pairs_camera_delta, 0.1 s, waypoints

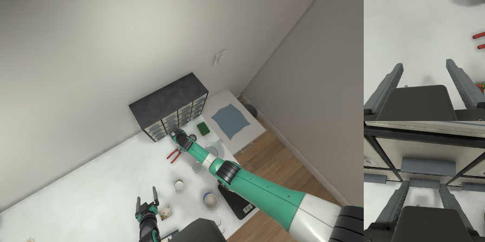R -52 73 837, -33 -18 93, 84 -51 20, 56. L -190 394 656, -32 -16 93, 84 -50 20, 80. Base. Camera 1654, 0 -36 -93

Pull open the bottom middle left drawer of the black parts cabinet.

R: position x=+35 y=+50 z=-20 rotation rx=+0.0 ry=+0.1 rz=+0.4 grip=-6 | L: position x=+0 y=+0 z=+0 | base forward=+0 left=+0 turn_left=+0.0
